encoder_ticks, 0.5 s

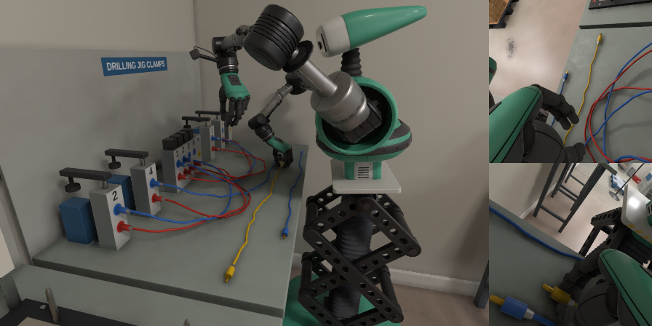R joints 111 52 -124 123 -62 86 64, 265 -198 865, -3 -10 -100, -100 4 2, 13, tips 15 31 125, 24 59 126, 6 58 125, -10 40 66, -22 39 60. L joints 143 33 -115 101 -50 109 17, 406 142 1126, 23 -14 -96, 70 -67 26, 25, tips 15 -27 124, 23 -67 125, 7 -66 125, -10 -40 66, -21 -39 59. Torso joints 245. Base. Camera 139 972 1310, 23 -91 -35, -97 -25 0
3305,2641,633,3443,1348,3023,2780,13,15,31,125,24,59,126,6,58,125,-10,40,66,-22,39,60,3674,2422,742,3203,1484,3284,2242,25,15,-27,124,23,-67,125,7,-66,125,-10,-40,66,-21,-39,59,245,0,0,2048

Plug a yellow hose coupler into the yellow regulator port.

3316,2647,640,3449,1362,3038,2784,0,18,58,115,21,44,121,5,47,120,-10,40,63,-21,39,57,3675,2422,743,3204,1484,3285,2243,25,15,-27,124,23,-68,125,7,-67,125,-10,-40,66,-21,-39,59,245,0,0,2048
